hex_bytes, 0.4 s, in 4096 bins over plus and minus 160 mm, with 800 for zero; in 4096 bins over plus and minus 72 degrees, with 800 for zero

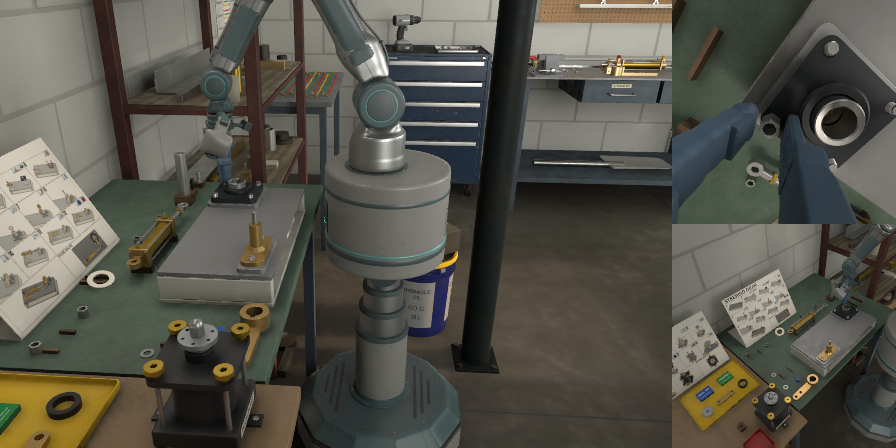R -297 504 1423, 0 100 1, 29 0 -96, 28. Base. Camera 1441, 0 41 91, 100 0 0

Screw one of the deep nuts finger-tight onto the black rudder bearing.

8747BC7FE8067F726EB0D800800800
